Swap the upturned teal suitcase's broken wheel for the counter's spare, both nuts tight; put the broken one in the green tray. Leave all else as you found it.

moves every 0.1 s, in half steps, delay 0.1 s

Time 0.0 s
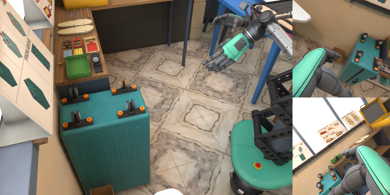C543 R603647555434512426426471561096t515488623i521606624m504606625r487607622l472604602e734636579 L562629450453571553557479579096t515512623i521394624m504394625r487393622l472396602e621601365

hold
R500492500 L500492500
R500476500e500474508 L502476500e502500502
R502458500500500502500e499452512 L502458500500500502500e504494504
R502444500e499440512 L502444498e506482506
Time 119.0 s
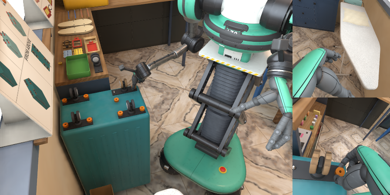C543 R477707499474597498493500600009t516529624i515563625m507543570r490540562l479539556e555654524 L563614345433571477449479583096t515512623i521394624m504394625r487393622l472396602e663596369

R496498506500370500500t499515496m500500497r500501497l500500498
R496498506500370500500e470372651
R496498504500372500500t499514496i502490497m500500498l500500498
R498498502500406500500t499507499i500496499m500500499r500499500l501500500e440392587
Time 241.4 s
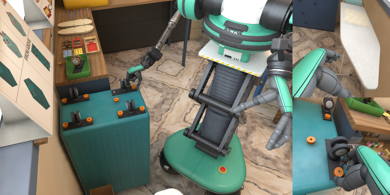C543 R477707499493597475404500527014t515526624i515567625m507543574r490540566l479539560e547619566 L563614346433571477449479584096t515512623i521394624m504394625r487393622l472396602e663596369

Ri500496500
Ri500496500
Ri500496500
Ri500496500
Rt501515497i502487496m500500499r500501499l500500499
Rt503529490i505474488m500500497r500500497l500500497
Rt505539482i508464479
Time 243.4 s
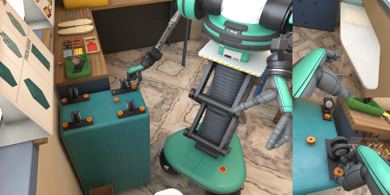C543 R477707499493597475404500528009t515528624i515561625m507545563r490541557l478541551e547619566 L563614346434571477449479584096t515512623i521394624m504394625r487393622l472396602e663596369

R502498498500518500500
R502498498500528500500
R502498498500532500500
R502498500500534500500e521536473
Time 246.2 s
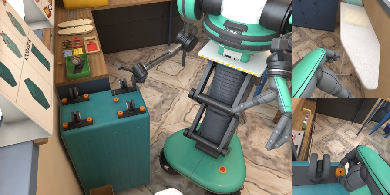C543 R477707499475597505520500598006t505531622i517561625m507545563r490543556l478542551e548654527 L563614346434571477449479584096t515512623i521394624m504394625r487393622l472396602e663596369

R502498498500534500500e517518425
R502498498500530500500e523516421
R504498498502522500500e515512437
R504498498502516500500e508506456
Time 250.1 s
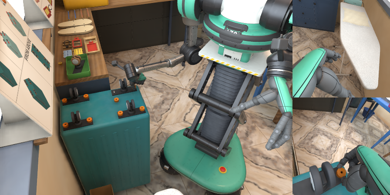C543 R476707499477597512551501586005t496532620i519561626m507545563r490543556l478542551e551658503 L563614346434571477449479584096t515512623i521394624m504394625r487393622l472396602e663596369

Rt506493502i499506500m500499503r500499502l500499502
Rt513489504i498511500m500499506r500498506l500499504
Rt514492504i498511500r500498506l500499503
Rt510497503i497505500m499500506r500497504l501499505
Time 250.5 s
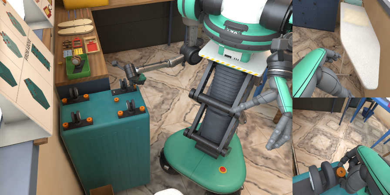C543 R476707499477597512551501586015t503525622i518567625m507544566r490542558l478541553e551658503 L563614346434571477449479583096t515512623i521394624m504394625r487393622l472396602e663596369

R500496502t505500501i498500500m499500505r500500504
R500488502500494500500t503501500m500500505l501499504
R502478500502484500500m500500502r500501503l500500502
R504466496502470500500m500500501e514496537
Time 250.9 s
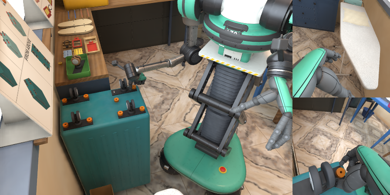C543 R476706499477597512550501587021t514522624i515572625m506544573r490540564l479539558e552658503 L563614346434571477449479583096t515512623i521394624m504394625r487393622l472396602e663596369

R506458494502456500500m500500501l500500501e513492564
R508458490502442500500r500500501e508484594
R507462486502430500500e508476602
R507468482500422498500e512468600
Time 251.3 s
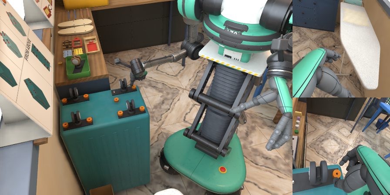C543 R477698498474596506523500597020t515522624i515572625m506543574r490540566l479539560e554656515 L563614345434571477449479583096t515512623i521394624m504394625r487393622l472396602e663596369

R505470480500420498500e512460598
R505470480500420500500e496448606
R503472480500418500500e488440607
R495476480498418500500e482434599
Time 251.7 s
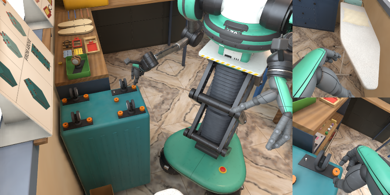C543 R478692493475597493469499595020t515522624i515572625m506543574r490540566l479539560e555649536 L563614346433571477449479584096t515512623i521394624m504394625r487393622l472396602e663596369

R485482481498418500500e478430589
R475490481498420500500e465426582
R467496481500420500500e455424574
R463498482500418500500e445420564
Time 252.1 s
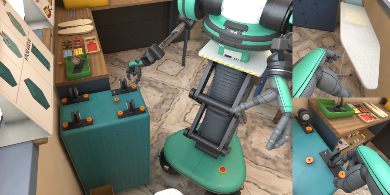C543 R477689489484597480422500563020t515522624i515572625m506543574r490540566l479539560e550635554 L563614346433571477449479584096t515512623i521394624m504394625r487393622l472396602e663596369

R461498482498418500500e446424550
R461498480498420500500e461444534
R459496482498420500500e467462519
R457496482498420500500e452466512
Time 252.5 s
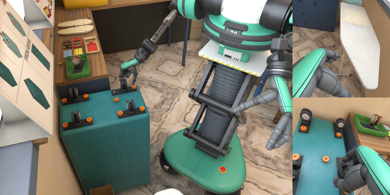C543 R470689484498597475401501511020t515522624i515572625m506543574r490540566l479539560e540621565 L563614346433571477449479584096t515512623i521394624m504394625r487393622l472396602e663596369

R457496482498420502500e428456509
R457496482498422502500e410446504
R459496482498426502500e398438494
R459494480498432502500e403450482
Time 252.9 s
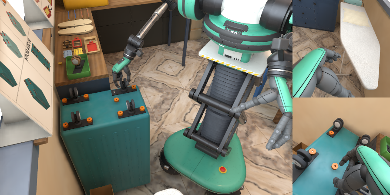C543 R464689480512597478411501455020t515522624i515572625m506543574r490540566l479539560e526612567 L563614346433571477449479584096t515512623i521394624m504394625r487393622l472396602e663596369

R461496482500436500500e427486473
R463498484500434500500e457534466
R471502483498426500500e464560455
R479506485498420500500e454550448
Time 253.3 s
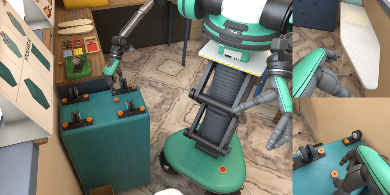C543 R458689477522597486441501419020t515522624i515572625m506543574r490540566l479539560e511609562 L563614346434571477449479583096t515512623i521394624m504394625r487393622l472396602e663596369

R488516491498418500500e438526443
R494522494500418500500e433512439
R498526496500418502500
R498524498500420502500
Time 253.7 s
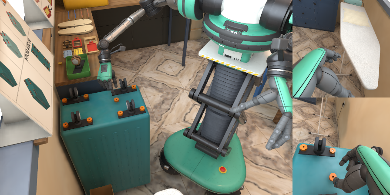C543 R455692475527596498493500400020t515522624i515572625m506543574r490540566l479539560e500616550 L563614346434571477449479583096t515512623i521394624m504394625r487393622l472396602e663596369

R500524498500422500500
R500520498500434500500
R502514496500452500500
R500508498500472500500
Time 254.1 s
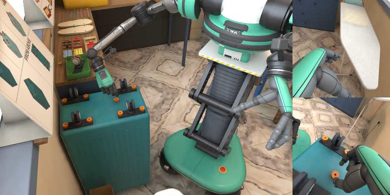C543 R455697475524596511545499411020t515522624i515572625m506543574r490540566l479539560e491621536 L563614346434571477449479583096t515512623i521394624m504394625r487393622l472396602e663596369

hold
hold
hold
R502508498
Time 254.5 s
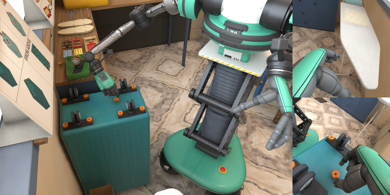C543 R455698475522596514556499417020t515522624i515572625m506543574r490540566l479539560e489623532 L563614346434571477449479584096t515512623i521394624m504394625r487393622l472396602e663596369

R504520496
R504532496
R502538498
R500534498
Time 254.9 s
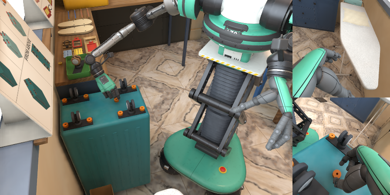C543 R455703474522596514556499417020t515522624i515572625m506543574r490540566l479539560e490625530 L563614346434571477449479583096t515512623i521394624m504394625r487393622l472396602e663596369

R502528498
R500518500
R500512500
R500504500
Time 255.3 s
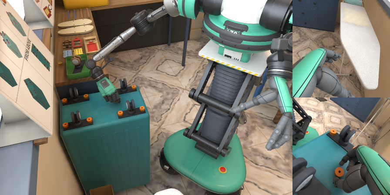C543 R456708474522596514556499417020t515522624i515572625m506543574r490540566l479539560e491628527 L563614346434571477449479583096t515512623i521394624m504394625r487393622l472396602e663596369

R500502500
hold
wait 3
R498498500t500502500i499497500
Rt500504500i499495500
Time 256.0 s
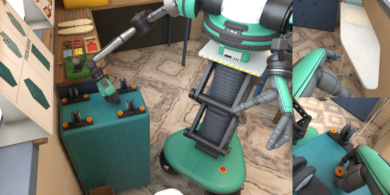C543 R456709474522597514556499417020t515522624i515572625m506543574r490540566l479539560e491628526 L563614346434571477449479583096t515512623i521394624m504394625r487393622l472396602e663596369

Ri500495500
Rt500504500i500494500
Rt500503500i500494500
Rt500503500i500494500
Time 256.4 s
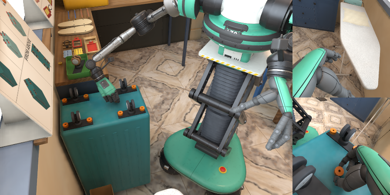C543 R455709474522597514556499417013t515526624i515567626m507543574r490540566l479539560e490628526 L563614346434571477449479583096t515512623i521394624m504394625r487393622l472396602e663596369

Rt500501500i500497499
Rt501507498i501492497m500500498r500500499l500500499
Rt501512497i502488496m500500497r500500497l500500497
Rt502515496i502487496l501500497
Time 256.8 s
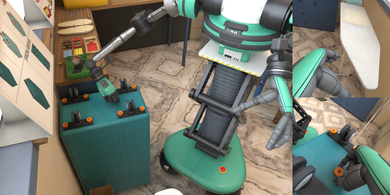C543 R455709474522597514556499417012t515527624i515563625m506544574r490540566l479539560e490628526 L563614346434571477449479583096t515512623i521394624m504394625r487393622l472396602e663596369

Ri502487496m500500497r500500497
R500494500m500500497r500500497l501501498
R500490500m500500497l500500498
R500482502m500500497r500500497l500500498
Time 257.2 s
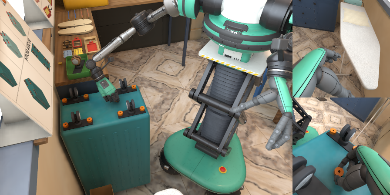C543 R455708474522597514556499417010t515528624i515562625m507544570r490540562l479540556e490628526 L563614346434571477449479583096t515512623i521394624m504394625r487393622l472396602e663596369

R496476504m500500497r500500497l500500498
R487478515
R475484527m500500497r500501497l500501498
R464490540
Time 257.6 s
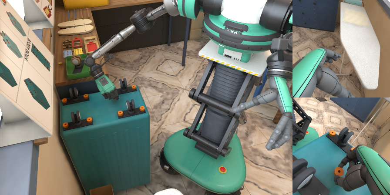C543 R454704475522597514556499417010t515528624i515562625m507544567r491540559l479540554e490626528 L563614346433571477449479584096t515512623i521394624m504394625r487393622l472396602e663596369

R460494546m500500497l500501498
R466498539m500501498r499501499
R477500529
R489500514
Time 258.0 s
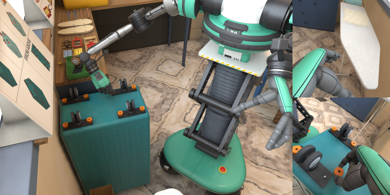C543 R447703483522597514556499417010t515528624i515562625m507544564r490541557l479541552e488625526 L563614346434571477449479584096t515512623i521394624m504394625r487393622l472396602e663596369

Rr500502499l500501499
hold
hold
R504500504
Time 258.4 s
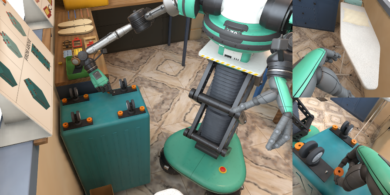C543 R445703485522597514556499417011t515528624i515562625m507545563r490543556l478542551e487625525 L563614346434571477449479583096t515512623i521394624m504394625r487393622l472396602e663596369

R508500508
R515500513
R517500517
R519500519
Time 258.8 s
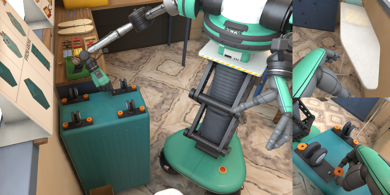C543 R447703487522596514556499417011t515528624i515562625m507545563r490543556l478542551e488624528 L563614346434571477449479584096t515512623i521394624m504394625r487393622l472396602e663596369

R517502517
R512502511
R508504506
hold
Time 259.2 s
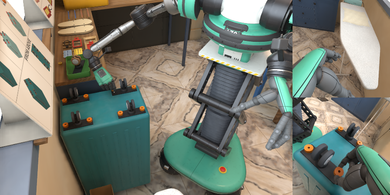C543 R450704490522597514556499417011t515528624i515562625m507545563r490543556l478542551e490623533 L563614346433571477449479584096t515512623i521394624m504394625r487393622l472396602e663596369

hold
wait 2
R498500500
R498502500
R498504500
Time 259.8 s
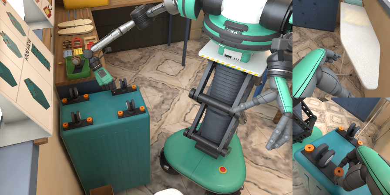C543 R450704490522596514556499417011t515528624i515562625m507545563r490543556l478542551e490623533 L563614346434571477449479583096t515512623i521394624m504394625r487393622l472396602e663596369

R500504500
R500504500
R502504502
R502504502
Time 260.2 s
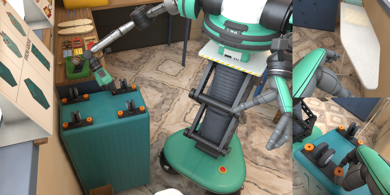C543 R450705490522596514556499417011t515528624i515562625m507545563r490543556l478542551e490624532 L563614346434571477449479583096t515512623i521394624m504394625r487393622l472396602e663596369

R500500500
hold
hold
R500498500
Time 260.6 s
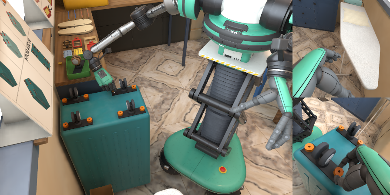C543 R450705490522596514556499417011t515528624i515562625m507545563r490543556l478542551e490624532 L563614346434571477449479584096t515512623i521394624m504394625r487393622l472396602e663596369

hold
hold
hold
R500498500
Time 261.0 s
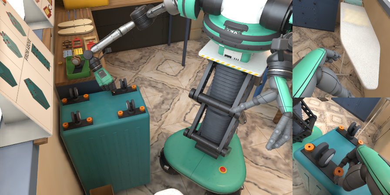C543 R450705490522597514556499417011t515528624i515562625m507545563r490543556l478542551e490624532 L563614346434571477449479583096t515512623i521394624m504394625r487393622l472396602e663596369

R500494500
hold
R502496502
R502500502
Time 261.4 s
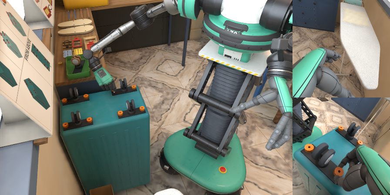C543 R450704490522596514556499417011t515528624i515562625m507545563r490543556l478542551e490623532 L563614346434571477449479583096t515512623i521394624m504394625r487393622l472396602e663596369

R502502500
R500504500
R500506500
R500506500
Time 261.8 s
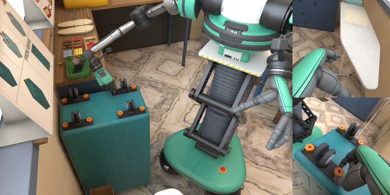C543 R450705490522597514556499417011t515528624i515562625m507545563r490543556l478542551e490624533 L563614346434571477449479583096t515512623i521394624m504394625r487393622l472396602e663596369

hold
R500504500
R500504500t503514496i502488496
R500504500
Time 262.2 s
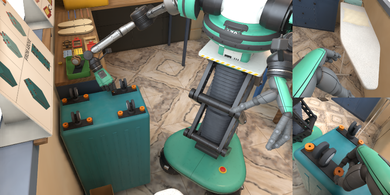C543 R451706490522596514556499417011t515528624i515562625m507545563r490543556l478542551e490624532 L563614346434571477449479583096t515512623i521394624m504394625r487393622l472396602e663596369

R500504500
R500498500
hold
hold
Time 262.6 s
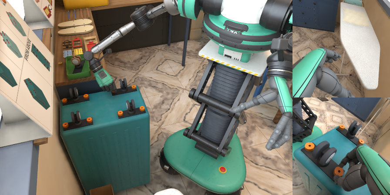C543 R450706490522596514556499417010t516528624i515563625m507545563r490543556l478542551e490625531 L563614346434571477449479584096t515512623i521394624m504394625r487393622l472396602e663596369

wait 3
R498498500500532502500
R498498502500564502500
R498498504500582500500
R498498504498582500500
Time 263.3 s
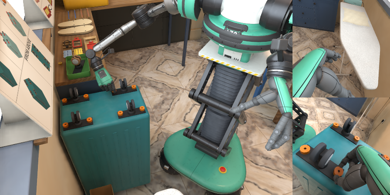C543 R450707490524597510537500407010t516528624i516562625m507545563r490543556l478542551e493623537 L563614345434571477449479584096t515512623i521394624m504394625r487393622l472396602e663596369

R498500502498582500500
R498498502498578500500t501511498i501491498
R498498502500550500500t500504499i500497499
R500498500500514502500t500500499i500501500
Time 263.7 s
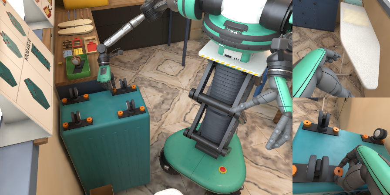C543 R450706490526596495482500402011t516528624i516562625m507545563r490543556l478542551e504621550 L563614346433571477449479584096t515512623i521394624m504394625r487393622l472396602e663596369

R500502496500462502500t500499500i500501500
R500504496500418500500t501499500i500502500
R500502496502396498500t500498500i500503500
R502500498502390498500t500499500
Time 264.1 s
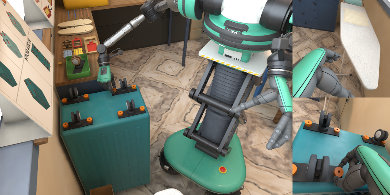C543 R450707490526597499500500400014t516525624i515564625m507545563r490543556l478542551e500622546 L563614346433571477449479583096t515512623i521394624m504394625r487393622l472396602e663596369

R504498500502390500500
R506498500502390500500i500502500m500499504r500498504l500498503
R506500500502390500500i500503500m500498507r500499503l500499503
R506500500502396498500t500503500i500498500m499499510r500497510l501497509
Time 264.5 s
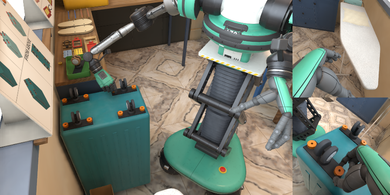C543 R450707490518597517568500427017t516524624i515567625m507545564r490543556l478542551e489625528 L563614346434571477449479583096t515512623i521394624m504394625r487393622l472396602e663596369

R502500500502432498500t500505500i500496500
Ri500496500r500499506
Rt499504500i500496500
R502498502t499503500i499501500m500500501
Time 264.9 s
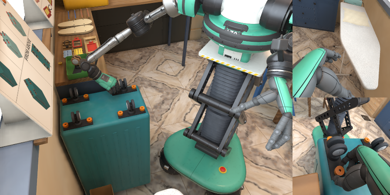C543 R450707490509597524594500467012t516528624i515566625m506543573r490540566l479539560e486626519 L563614345434571477449479583096t515512623i521394624m504394625r487393622l472396602e663596369

Rt499500500i500499500
R500500502500508500500t501505498i501494498m500500499r500500499l500501499
R500500502500550500500t501511497i502488497m500500497r500500497l500500497
R498500502500594500500t502514496i502486496l501500497
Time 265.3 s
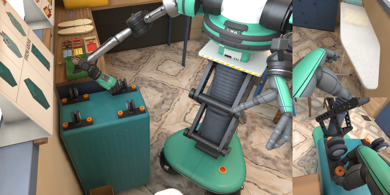C543 R450707491509597524594500466011t515528624i515565625m506543574r490540566l479539560e486626519 L563614346434571477449479583096t515512623i521394624m504394625r487393622l472396602e663596369

R496500504500616500500m500500497r500500497l501500497e530486585
R494500504498618500500m500500497r500500497l501501497
R496498504498616502500m500500497r500500497
R498498504498614502500m500500497r500500497l500500498
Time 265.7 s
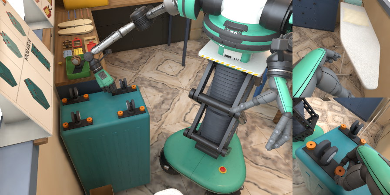C543 R451708491523596513549500413009t514529624i516563625m506543570r490540562l479539556e491624533 L563614346434571477449479584096t515512623i521394624m504394625r487393622l472396602e663596369

R498500504498616502500m500500497r500500497l500500498
R500500506498620500500
R500498506498598500500t501507498i500494498m500500499r500500499
R500498504498554502500t499500500i500501500m500500502r500500502l500500501
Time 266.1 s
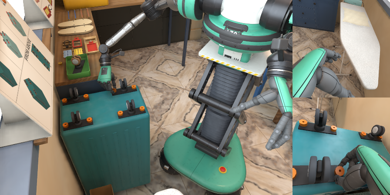C543 R451708491525596493471501404009t515529624i516563625m506544566r490540559l479540553e505619553 L563614346433571477449479584096t515512623i521394624m504394625r487393622l472396602e663596369

R498500498500490502500t500498500m500500502r500500502e494502494
R498500496500428500500t500498500i500501500
R498500494500392500500t500497500i500501500
R500498496500384500500t500497500i500502500
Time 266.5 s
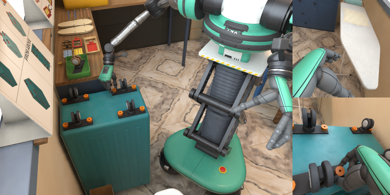C543 R451708491525597492469500405012t514527624i516565625m506543568r491540560l479540554e506619553 L563614346433571477449479583096t515512623i521394624m504394625r487393622l472396602e663596369

R500496498502386500500
R502496498502384498500i500502500m500500501r500500501l501500501
R504498496502380498500i500502500m500500502r500500502l500500502
R506498496502376498500m500500502l500500503
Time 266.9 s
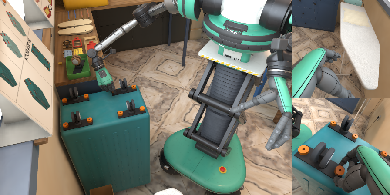C543 R450708491523597512546500411016t514525624i516567625m506543568r491540561l479540554e492624535 L563614346434571477449479583096t515512623i521394624m504394625r487393622l472396602e663596369

R504496498502384500500t501502500i499497500m500500505r499500505l500499504
R502496498502426500500t501504500
R502498500i500496500l500500502
R502500502t500503500i500495500
